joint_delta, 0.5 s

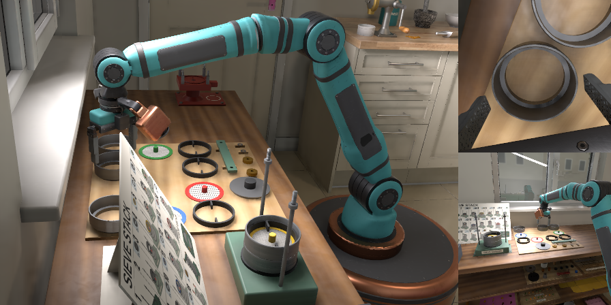R joints 4 26 76 0 77 -122, 913 -51 71, 0 0 -100, -88 -47 0, 110. Camera 1098 1099 647, -37 -82 -44, -93 37 7

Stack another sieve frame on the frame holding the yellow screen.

R499505527500469501500
